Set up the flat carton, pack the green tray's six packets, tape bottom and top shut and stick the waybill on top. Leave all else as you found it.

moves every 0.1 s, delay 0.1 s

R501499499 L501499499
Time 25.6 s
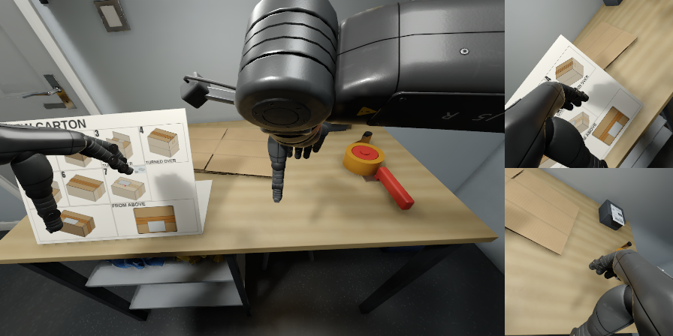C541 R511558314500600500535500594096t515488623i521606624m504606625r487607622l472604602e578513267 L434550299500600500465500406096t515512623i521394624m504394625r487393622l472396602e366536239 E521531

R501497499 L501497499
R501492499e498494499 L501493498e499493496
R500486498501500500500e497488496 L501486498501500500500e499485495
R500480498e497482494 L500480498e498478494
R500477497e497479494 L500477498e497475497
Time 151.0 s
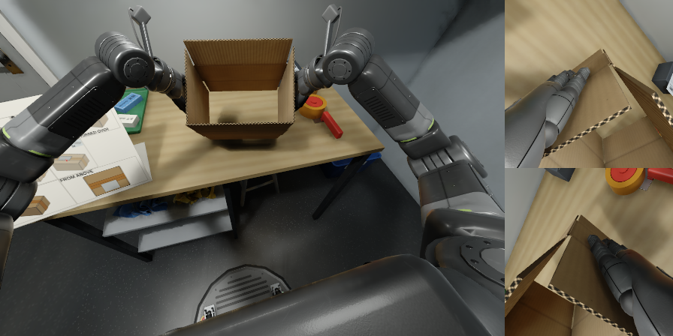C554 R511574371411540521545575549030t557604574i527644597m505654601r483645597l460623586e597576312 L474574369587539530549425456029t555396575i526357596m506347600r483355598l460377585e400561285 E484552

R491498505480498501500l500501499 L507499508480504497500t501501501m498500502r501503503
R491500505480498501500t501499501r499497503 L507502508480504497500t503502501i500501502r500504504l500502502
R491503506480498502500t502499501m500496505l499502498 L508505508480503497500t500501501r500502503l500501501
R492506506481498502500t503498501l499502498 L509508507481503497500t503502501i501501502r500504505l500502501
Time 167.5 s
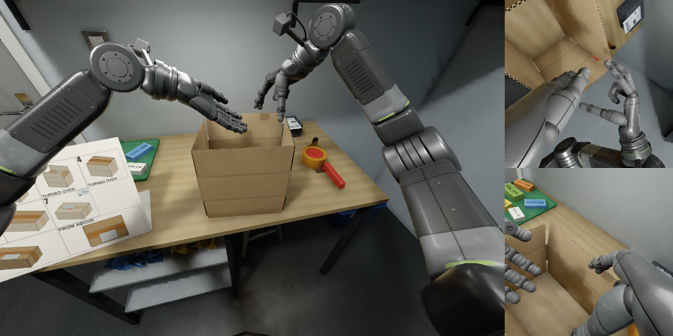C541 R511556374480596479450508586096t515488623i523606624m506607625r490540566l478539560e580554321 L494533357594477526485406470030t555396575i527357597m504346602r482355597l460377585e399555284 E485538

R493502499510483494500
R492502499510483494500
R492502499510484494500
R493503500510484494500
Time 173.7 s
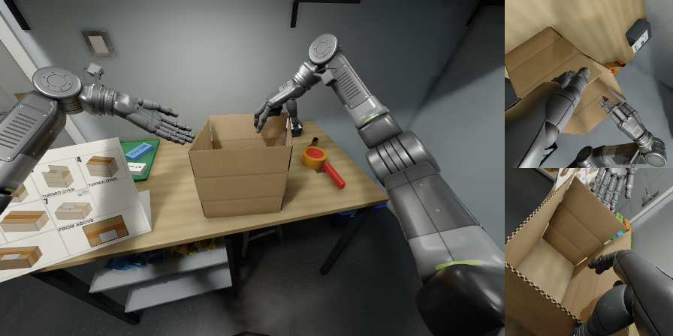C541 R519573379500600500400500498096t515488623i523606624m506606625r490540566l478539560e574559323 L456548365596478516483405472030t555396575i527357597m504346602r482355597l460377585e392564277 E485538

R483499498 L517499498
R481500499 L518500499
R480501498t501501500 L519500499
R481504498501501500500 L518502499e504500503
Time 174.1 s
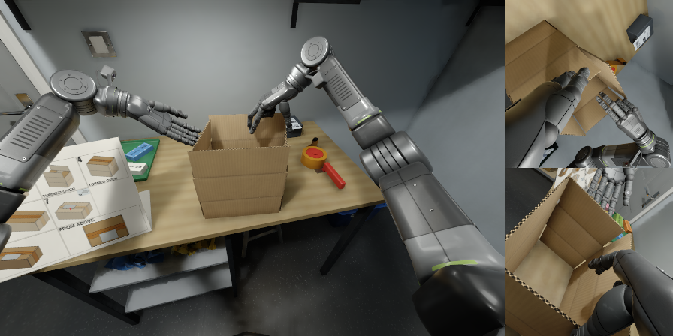C541 R513573379500600500400500497096t514485622i523606624m506606625r490540566l478539560e570559324 L464549366596478516483405473030t555396575i527357597m504346601r482355597l460377585e395565280 E485538

R482506498 L517504499m501501501
R484506498t501506502 L517507499
R486505499t501507503 L517509499
R490504499t501508503e496498501 L517511499m499501501
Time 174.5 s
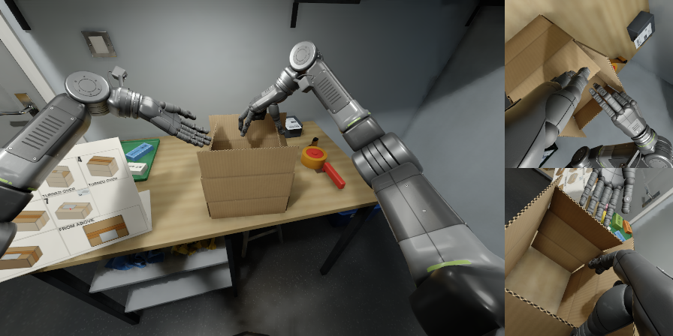C541 R507576379500600500400500498096t515483621i523606624m506606625r490540566l478539560e568560324 L469550366596479516484405473030t555396575i527357597m505346601r482355597l460377585e396564280 E485538

R493503499t501510503e497498501 L516512499
R495502499t500511503 L514513499
R495502498t500512503 L511514499
R494501498t500510503 L509514499m498501501
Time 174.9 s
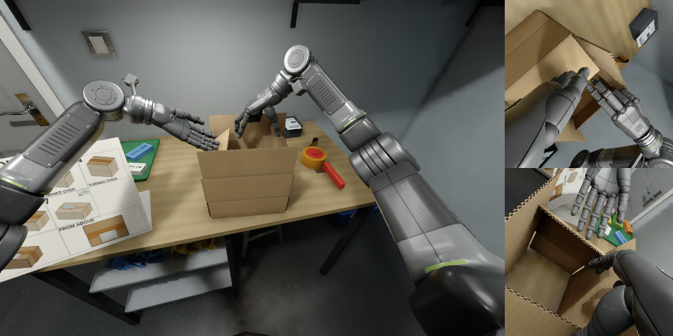C541 R504577380501600501400501498096t516485622i523606624m506606625r490540566l478539560e567560325 L474555366596479516484405473030t555396575i527357597m505346601r482355597l460377585e397567281 E485538

R494501498t500509503 L508513499
Lm497500500
R498501499 L504505498
Rt500510503
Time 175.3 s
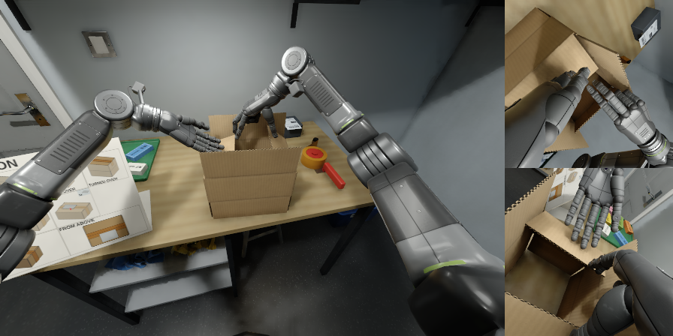C541 R503578379501600501400501499096t516487623i523606624m506606625r490540566l478539560e566561325 L476559366596479516484405472029t555396575i527357597m506349604r482355597l460377585e398569281 E485538

Rt499510503 Lm496499499
Lm495498498
R499500498500498500500 L505503497499498499500
R498501497500494500500 L509505492499495499500m495497497
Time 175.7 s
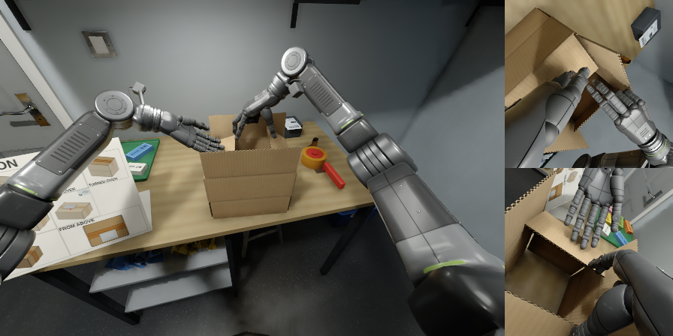C541 R503578379501600501400501499096t516488623i523606624m506606625r490540566l478539560e566561325 L477559366596479516484405472029t555396575i527357597m506349605r483355598l460377585e398569281 E485538

R497503496500492501500t499508502 L511506489499493498500m494496496
R495506497500493501500 L510506489499495497500
R493508498t498507502 L508507493499497498500r498500499
R491510498500498500500 L505507496m491494492
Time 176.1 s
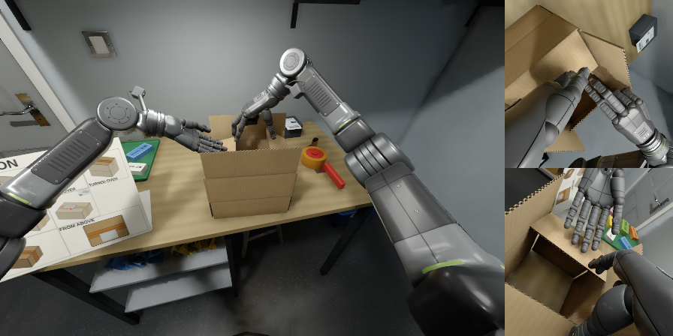C541 R502580379501600501400501490096t517489624i523606624m506606625r490540566l478539560e564561325 L479559364595479524486406469029t555396575i527357597m508348604r483356598l460377585e395571278 E485538

R491511498t497507501 L504508498m491495493r498499499
R491513498t496507502 Lm490495493r499500500
R492514499 L503507498m490496494
R493514499 Lm490495493r500499499
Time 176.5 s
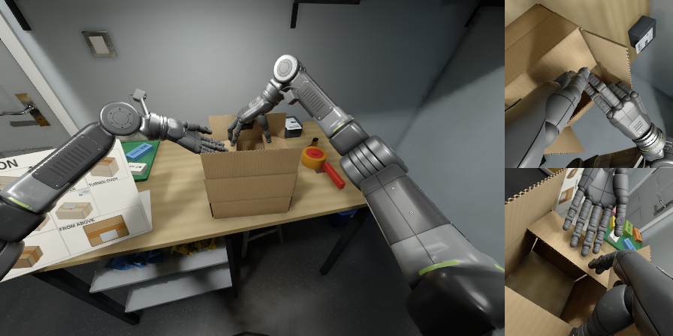C541 R499584378501600501401501489096t515489623i523606624m506606625r490540566l478539560e562563325 L480561364594479525487406469029t555396575i527357597m507348604r482356598l460377585e395571278 E485538

R494512499t498506501 L497496496m489495493
R497510499t498505501m500501500 L487479495m492495492
R499507498t499504501 L480467494500501500500m498495492
R499505498t500503501m501501501 L481468492503502503500m506499499
